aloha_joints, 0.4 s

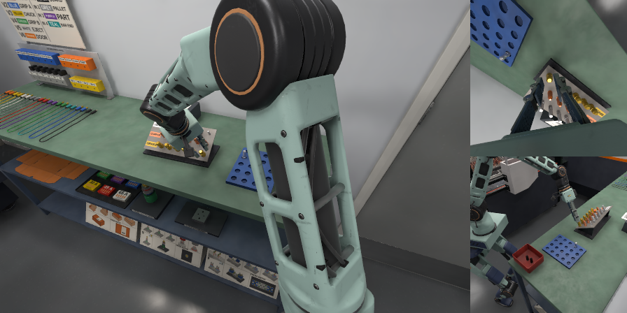R joints -16 25 15 101 -46 46 31, 587 161 91, 45 -23 -86, -36 84 -41, 27. Torso joints 298. Base. Camera 4 123 562, 74 -11 -66, -15 -99 0
[-0.275, 0.435, 0.262, 1.764, -0.800, 0.796, 0.549, 0.19, 0.298, 0.000, 0.000, 0.000]

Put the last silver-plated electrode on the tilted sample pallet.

[-0.265, 0.307, 0.312, 1.694, -0.677, 0.961, 0.414, 0.58, 0.298, 0.000, 0.000, 0.000]
